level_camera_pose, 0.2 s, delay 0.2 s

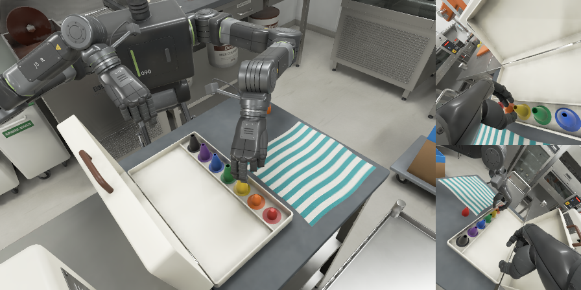R -211 427 515, 0 100 0, 73 0 -68, 21, tips 15 22 124, 15 72 125, 6 43 74, -10 40 66, -21 39 59. L 19 528 421, 1 100 -3, 26 2 96, 18, tips 16 -29 125, 24 -63 125, 5 -62 126, -10 -43 56, -23 -42 51. Base. Camera 1508, -6 72 70, 100 8 0
R447607379500600500573500432021t500500500i500500500m500500500r500500500l500500500 L505632355501600497526502596018t500500500i500500500m500500500r500500500l500500500 B500500500

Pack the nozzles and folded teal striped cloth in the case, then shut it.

Ri500501500r500500499 L511626375500600498526502596038t499509500i500490500m501489500r500502506l502502507
